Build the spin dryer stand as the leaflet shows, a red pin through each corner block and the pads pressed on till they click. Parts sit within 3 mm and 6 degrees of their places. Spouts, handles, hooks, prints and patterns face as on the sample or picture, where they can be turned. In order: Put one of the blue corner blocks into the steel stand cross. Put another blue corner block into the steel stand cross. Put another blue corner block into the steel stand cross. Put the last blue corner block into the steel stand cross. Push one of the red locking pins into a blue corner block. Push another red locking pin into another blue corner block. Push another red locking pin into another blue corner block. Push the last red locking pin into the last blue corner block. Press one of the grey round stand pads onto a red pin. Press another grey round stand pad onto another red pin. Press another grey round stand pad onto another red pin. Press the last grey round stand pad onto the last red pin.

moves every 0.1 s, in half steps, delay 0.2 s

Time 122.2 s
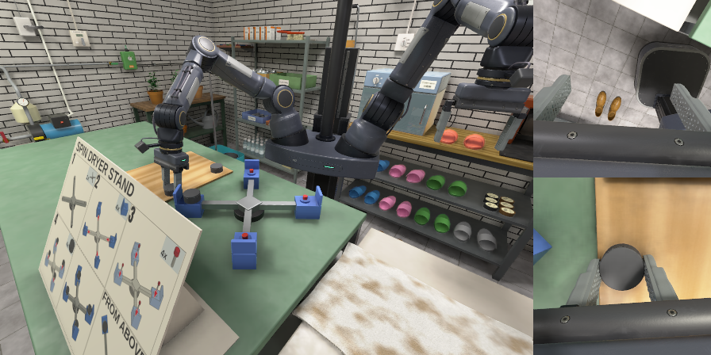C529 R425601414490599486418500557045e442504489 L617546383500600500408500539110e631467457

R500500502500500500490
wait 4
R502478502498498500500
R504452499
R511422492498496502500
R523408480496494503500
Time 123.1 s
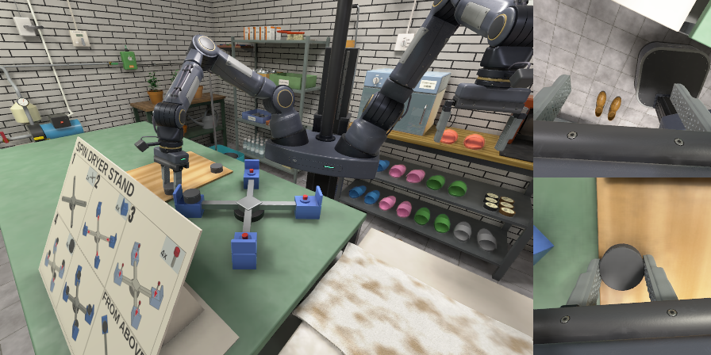C529 R425597414490598485417501556045e443502491 L617546383500600500408500539110e631467457

R543410458496492503500
R563426440496490503500e522482474
R578456425496490503500e518498454
R587480418494492503500e518506440
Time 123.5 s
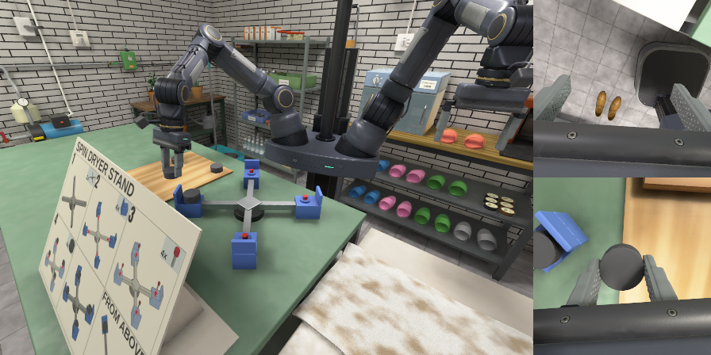C529 R433580406490598482414500552045e448495489 L617546383500600500408500539110e631467457

R589496415494492503500e518514430
R591502415494492503500
R589504415494492501500
R591502415494490501500
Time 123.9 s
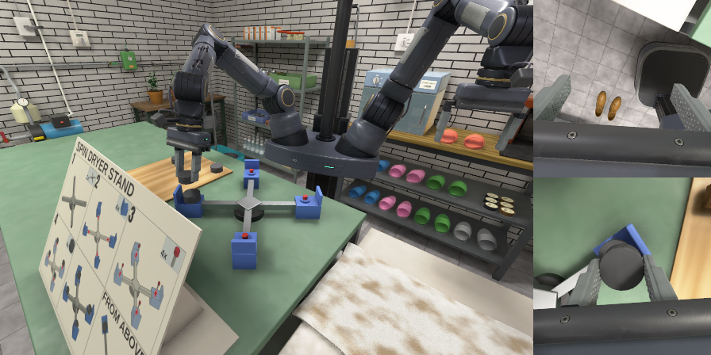C529 R451578388489597479412500547045e452497476 L617546383500600500408500539110e631467457

R589502417494490501500
R591502417494490503500e541532422
R589502417494492503500
R589504415494492501500
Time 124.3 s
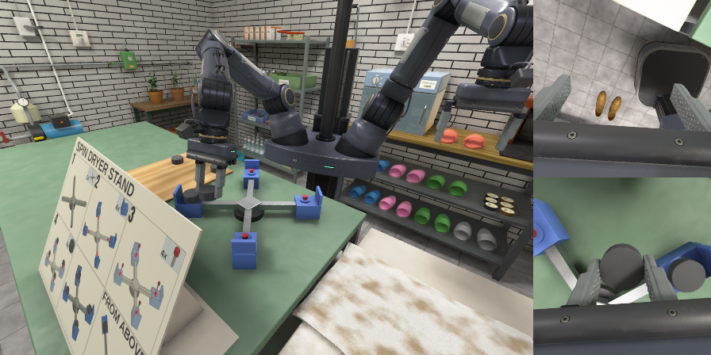C529 R469579371489596475409500541045e460502460 L617546383500600500408500539110e631467457

R580506423494492501500
R570512435496492501500
R544520460496494503500
R519528482
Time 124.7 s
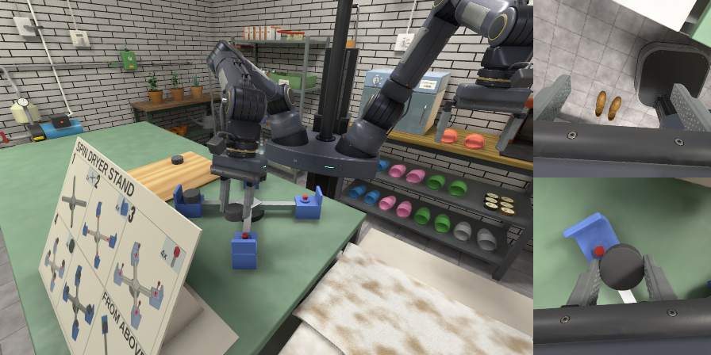C529 R486581354490595471406500535045e472509445 L618546383500600500408500539110e631467457

R505520495
hold
hold
hold
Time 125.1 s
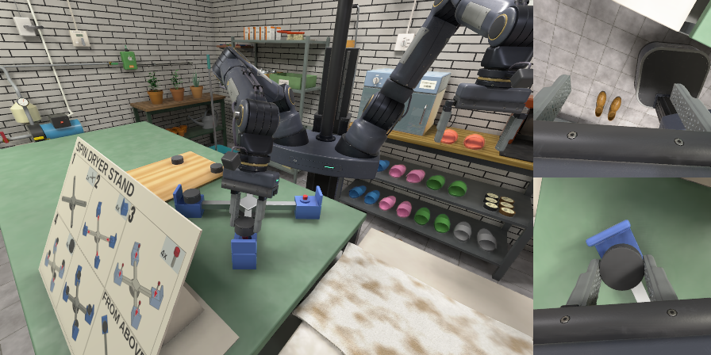C529 R489585351489595470406500534045e474512442 L618546383500600500408500539110e631467457

hold
R499498504
R497498505
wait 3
R501510506
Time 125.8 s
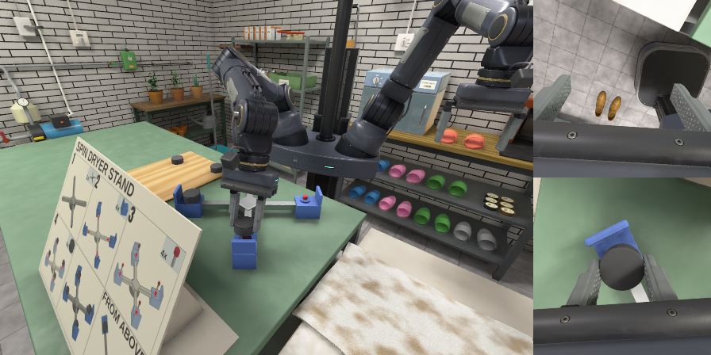C529 R489585352489595470406500534045e474511443 L618546383500600500408500539110e631467457

R503520508498498498500
R501522508
R501516504
R500512502
R500510500
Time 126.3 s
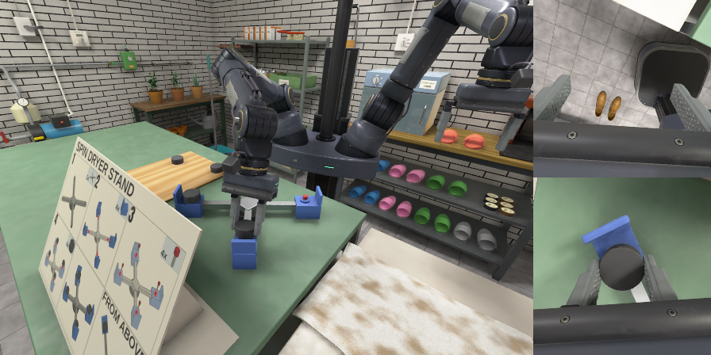C529 R489588353490595469406501533045e473512443 L618546383500600500408500539110e631467457

R498506498e497514494
R495502495502500500500
R495500497510500496500
R500502498517500495500
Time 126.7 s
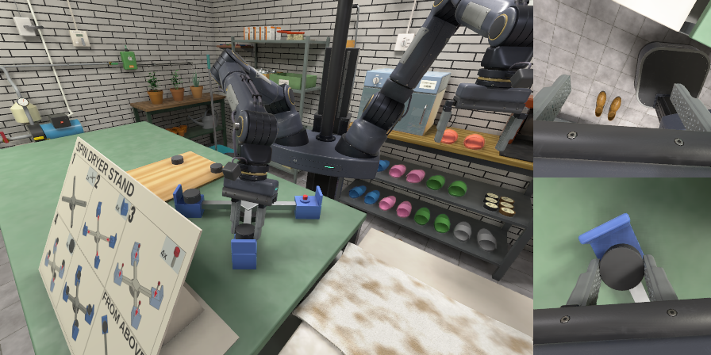C529 R489591352490595470406501533045e472515442 L618546383500600500408500539110e631467457

R500506502519500495500
R501508504517500495500
R501516504510500496500
R501528504
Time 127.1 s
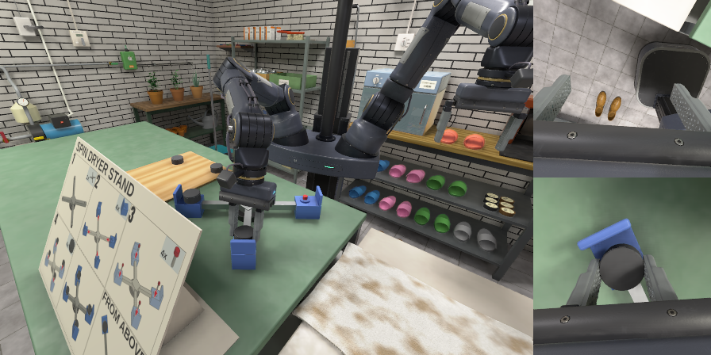C529 R489591351494598481406500533045e476520438 L618546383500600500408500539110e631467457

R501544504
R501556504
R501558506
R501548506
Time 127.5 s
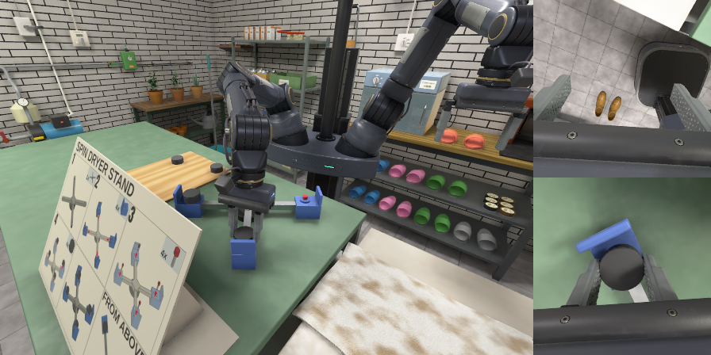C529 R489592351494598482406501535045e477521437 L618546383500600500408500539110e631466457

R501528506
R501506506
R501494506
R501486506
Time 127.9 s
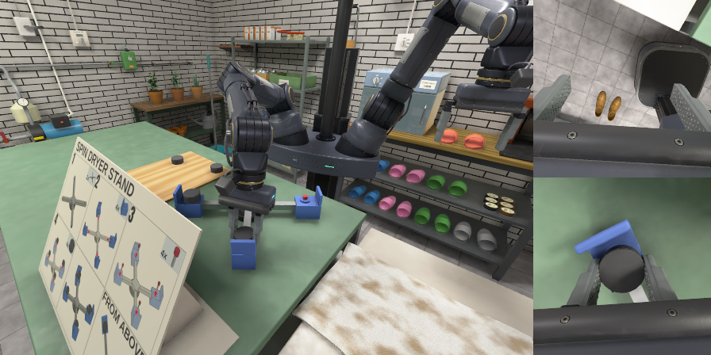C529 R489593351494598482406500534044e477521437 L618546383500600500408500539110e631467457

R501484506
hold
hold
hold
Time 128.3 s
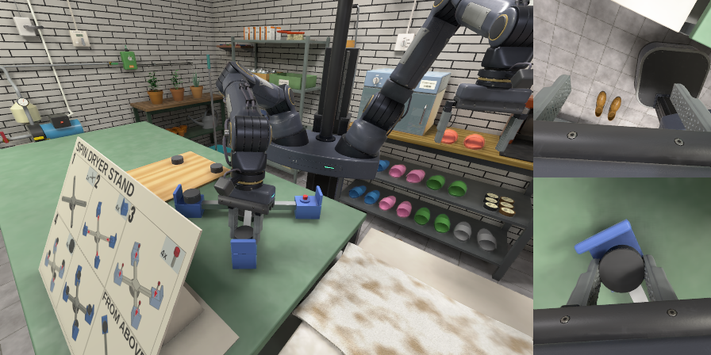C529 R489592351495598483406501533044e477520437 L618546382500600500408500539110e631467458

hold
R501500504
R501506504502500500512
hold
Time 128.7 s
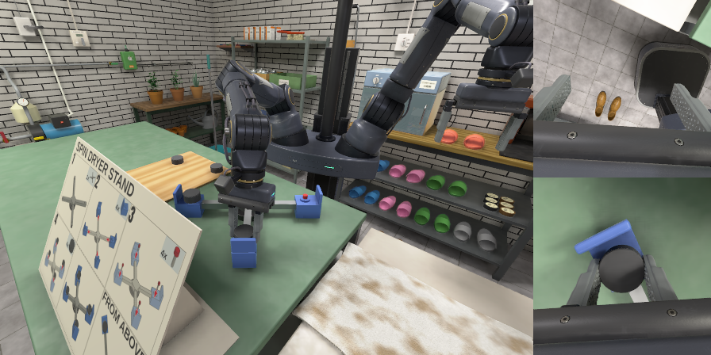C529 R489592351495598483406501533044e477520437 L618546383500600500408500539110e631467458

hold
hold
hold
R501502504
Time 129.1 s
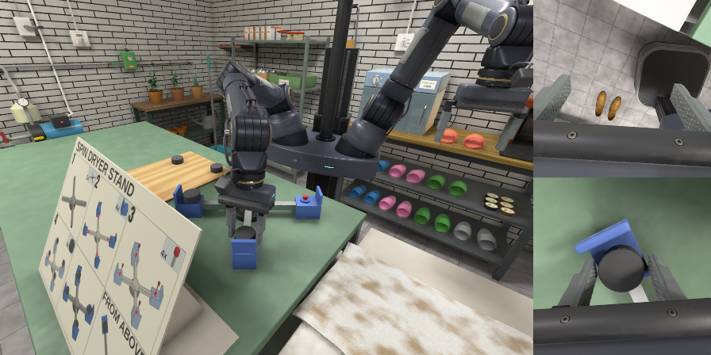C529 R489592352495598484406500533056e477520437 L618546383500600500408500539110e631467458

hold
hold
hold
R498476502
R495450507500500500505e497484507
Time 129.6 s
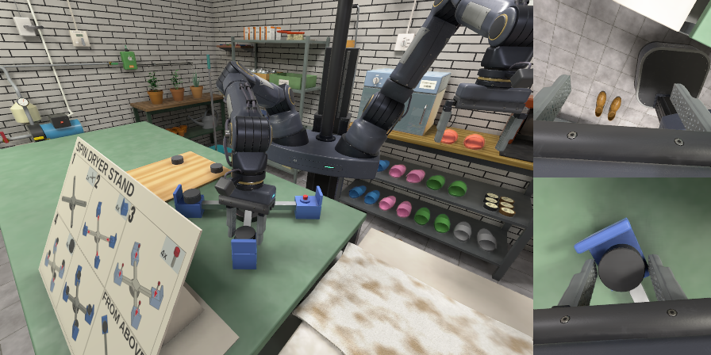C529 R489593352495599484406500533056e477520437 L618546383500600500408500539110e631467457

R484424525502500498500e482466523
R468422550e464450539
R449442578504500499500e442444565
R436478598504500499500
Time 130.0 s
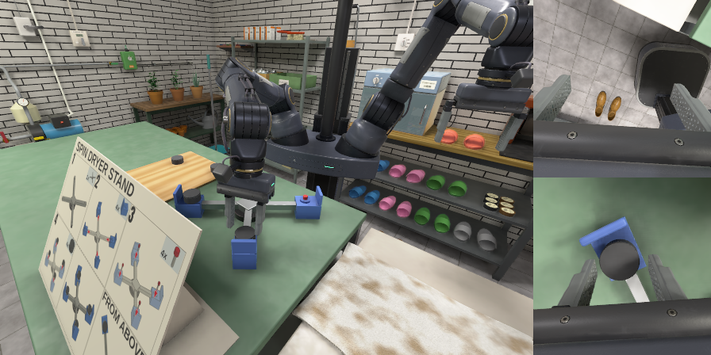C529 R487582354495599484406501533056e473513442 L618546383500600500408500539110e631467457

R428502610506500497500
R428512612
R430516610504500499500
R429516608506500499500e450476588
